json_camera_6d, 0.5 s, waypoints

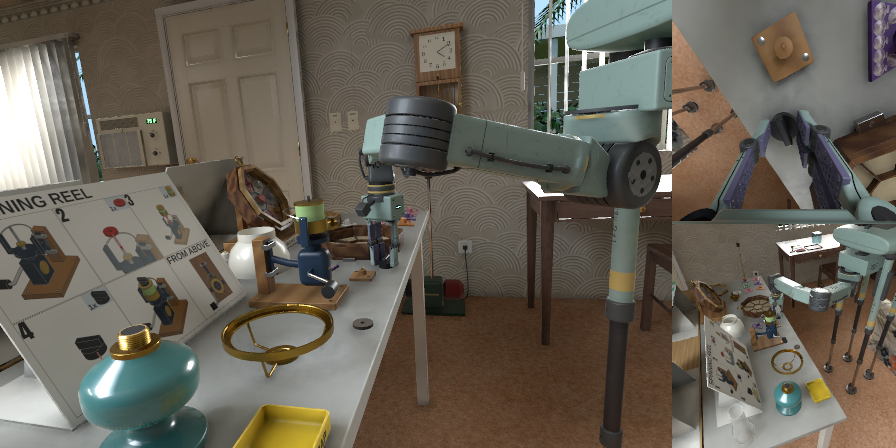R 116 77 990, 8 98 20, -73 -8 68, 33. Camera 306, -8 -98 -20
{"arm": {"position": [0.116, 0.077, 0.990], "rotation": [-0.681, 0.202, -0.704, -0.727, -0.076, 0.682], "gripper": 0.033}}

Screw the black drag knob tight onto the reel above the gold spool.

{"arm": {"position": [0.082, -0.063, 0.935], "rotation": [-0.392, 0.215, -0.894, -0.916, 0.001, 0.402], "gripper": 0.023}}
